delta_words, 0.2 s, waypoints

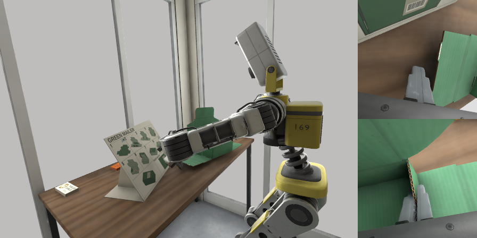R 265 396 1193, -46 80 38, 72 9 69, 3. L -18 419 880, 26 85 46, 69 -50 53, 0. Base. Camera 438, -1 17 99, 100 7 0

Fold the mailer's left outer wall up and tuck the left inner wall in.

R left 1 down 8 away 2 tipaway 0 open 1 L right 10 up 4 away 10 tipaway 0 B500500500
